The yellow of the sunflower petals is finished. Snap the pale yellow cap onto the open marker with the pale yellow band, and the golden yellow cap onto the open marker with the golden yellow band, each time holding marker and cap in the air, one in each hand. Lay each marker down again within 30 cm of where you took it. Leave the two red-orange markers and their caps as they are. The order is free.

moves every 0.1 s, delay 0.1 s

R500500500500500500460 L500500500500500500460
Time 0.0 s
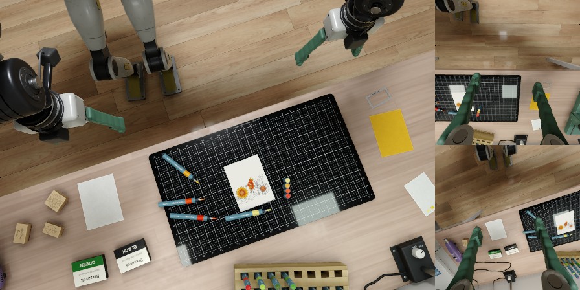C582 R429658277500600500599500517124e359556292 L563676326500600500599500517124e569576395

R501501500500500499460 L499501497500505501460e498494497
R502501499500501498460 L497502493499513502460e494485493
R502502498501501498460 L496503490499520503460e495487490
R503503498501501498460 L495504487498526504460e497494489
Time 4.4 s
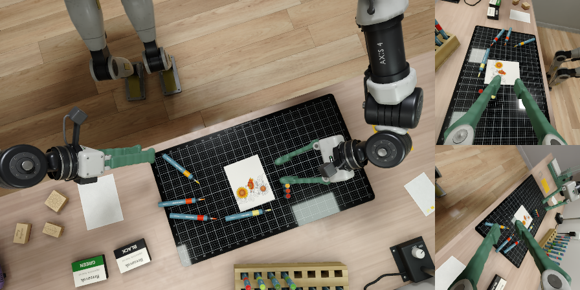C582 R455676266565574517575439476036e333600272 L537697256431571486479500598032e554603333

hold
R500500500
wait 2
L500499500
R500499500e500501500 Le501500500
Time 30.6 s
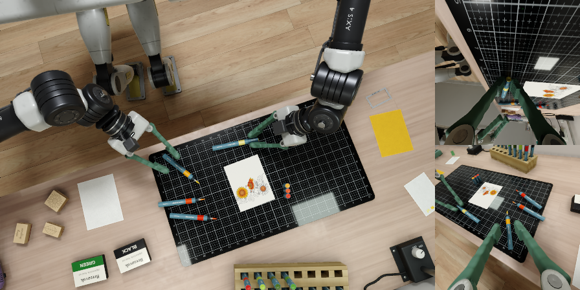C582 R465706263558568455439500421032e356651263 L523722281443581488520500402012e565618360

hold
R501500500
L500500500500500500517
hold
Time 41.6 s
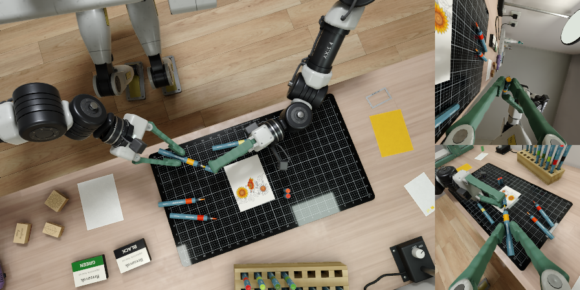C582 R472695266568569474465500406012e350646263 L492697259414500449500400500012e573648357

hold
hold
hold
L498500501
L496501502
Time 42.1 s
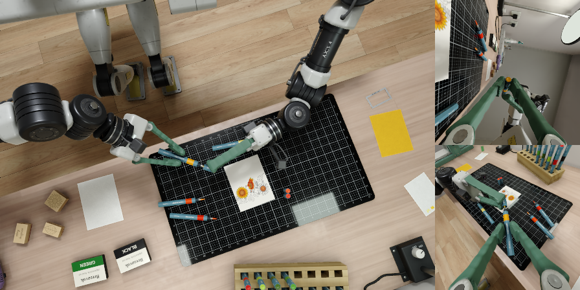C582 R472695266568569474465500406012e350646263 L491697259414500449500400500012e573647357

L495501502
L494501502500500501500
L493500503
L493500503
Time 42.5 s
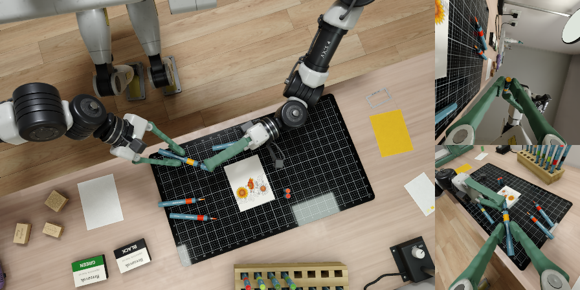C582 R472695266568569474465500406012e350646263 L489697260414499449501400500012e573648356

L494500502
L495500501
hold
hold
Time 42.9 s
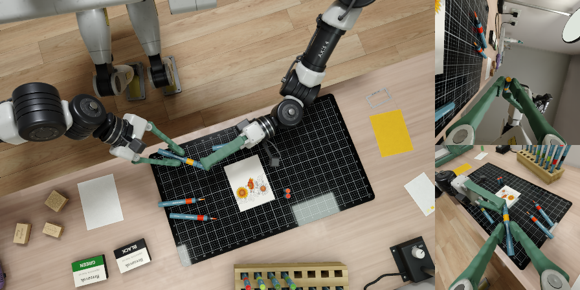C582 R472695266568569474465500406012e350646263 L487697261415499448501400500012e573647356

L498499501
hold
L497499501
L495500502
L493500503
L491499504
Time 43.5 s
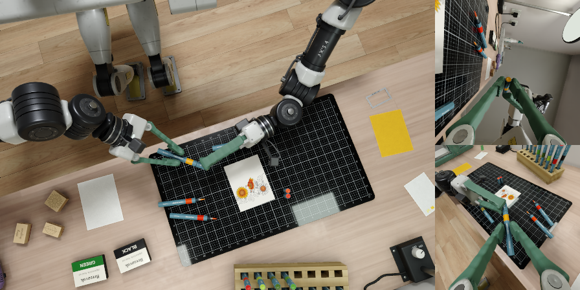C582 R471696266568569475465500406012e350646263 L486697261415499448501400500012e573647356

L489499504
L488499504
L487499505
hold
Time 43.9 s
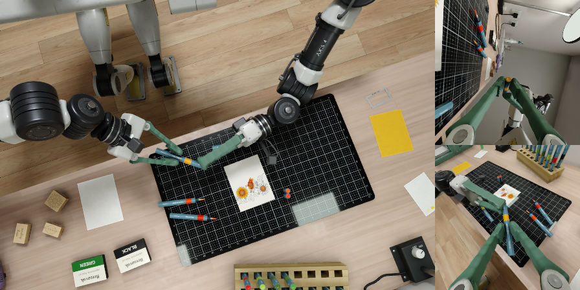C582 R470696266567570475465500406012e349646263 L485697262415499447501400500013e573647357

hold
hold
L493498503
L496498502
L499499500
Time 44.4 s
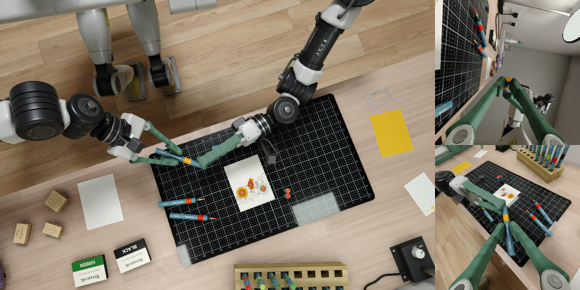C582 R471695266567569475465500406012e349646263 L485697262415499447501400500012e573647357

L502500499
L504500498
L505500498
hold
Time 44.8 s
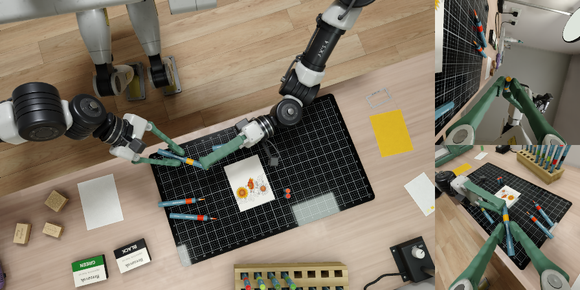C582 R472695266568569474465500406012e350646263 L487697261414499448501400500012e573647356

hold
hold
L502500499500499500519
hold
hold
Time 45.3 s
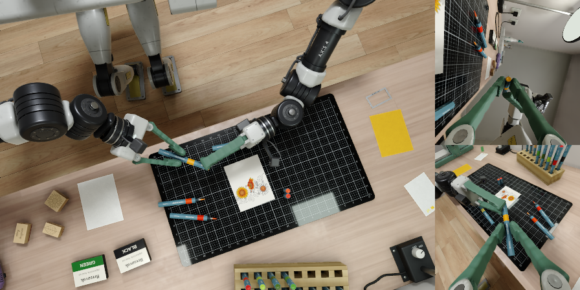C582 R473695266568568474465500407012e350646263 L487697261414499449501400500012e573648356

L501500500
hold
hold
R498500501 L504500499
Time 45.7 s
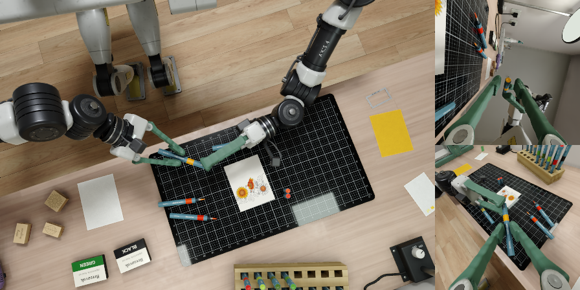C582 R472695266568569474465500406012e350646263 L488697261415499448501400500032e573648357

R493500502 L511500496
R490502502500502500500 L518499495
R489506501500505500500 L521497497
R492513497500509500500 L522494499
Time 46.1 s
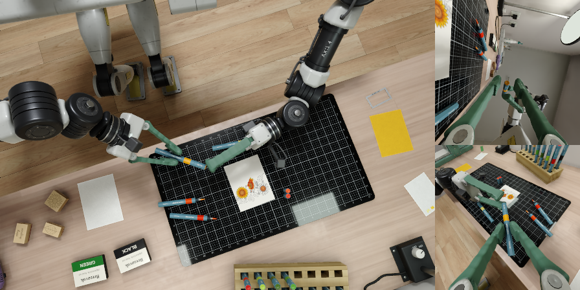C582 R470696266568568474464500407012e348646263 L492697260415499448501400500032e573648358

R497521492500515501500 L521492502
R501526489500517501500e525500503 L520490505
R502528489499515500500e524504504 L519489506
R501528492499511500500 L518489506
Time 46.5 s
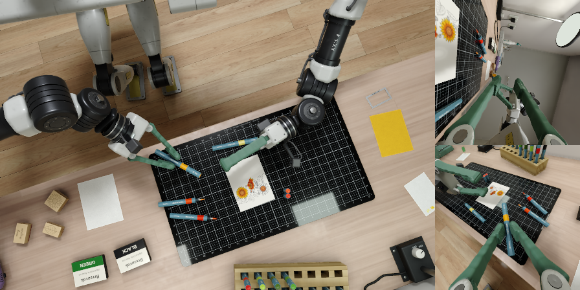C582 R468704263561569461446500416012e354647263 L501693260415499448501400500032e575648364

R500528497500506500500 L518489506
R500524499 L518489506
R500518500 L517489506
R500514500 L516490505
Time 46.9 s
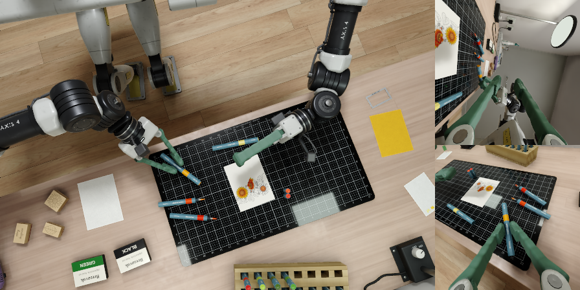C582 R468717261557569455438500422012e359655264 L511688264415499448501400500032e576650375

R500510500 L513492504
R500506500 L509495503
hold
hold
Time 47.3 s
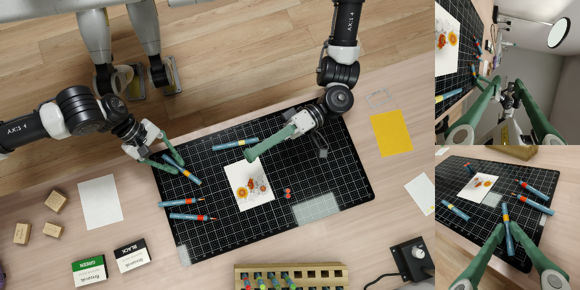C582 R468720261557568455438500422012e359657264 L515685265415499448501400500032e576651378

hold
R500500500500500500540 L500499500500500500540
R500500500500500500540 L500499500500500500540
R500500500500500500540 L500500500500500500540
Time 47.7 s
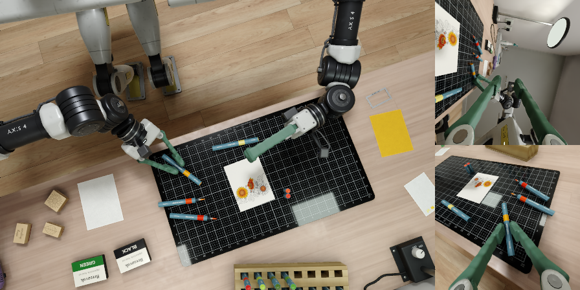C582 R468721261557568455438500422018e359657264 L516685265415499448501400500036e576651378

R500500500500500500540 L500501500500500500540
R500500500500500500540 L500500500500500500540
R500500500500500500540 L500500500500500500540
R500500500500500500540 L500500500500500500540
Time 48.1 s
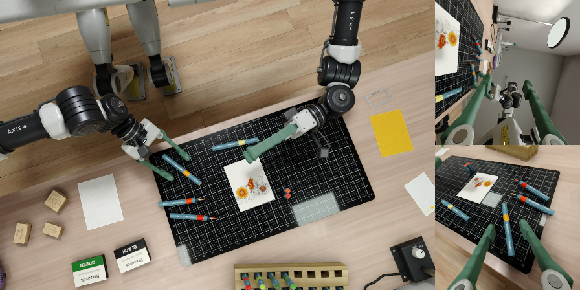C582 R468721261557568455438500422066e359657264 L516685265415499448501400500083e576651378

R500500500500500500540 L500500500500500500534
R500500500500500500537
hold
hold
